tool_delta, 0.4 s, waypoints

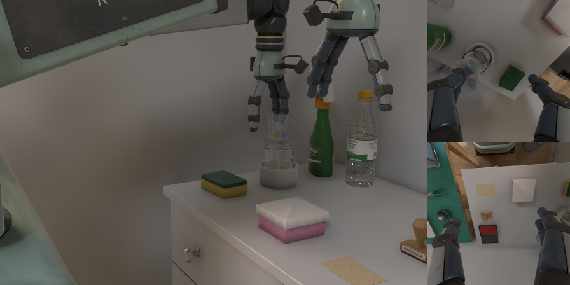R 205 114 800, 0 100 0, -47 0 88, 126, tips 0 -75 146, 12 74 147, -12 74 147. L 115 214 1112, 0 100 0, -53 0 -85, 102, tips 0 61 145, 12 -47 147, -12 -69 148. Camera 373, 0 23 97, 100 0 0

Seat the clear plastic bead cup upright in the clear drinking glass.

L502500527500500500499t500500500i500508500m500491496
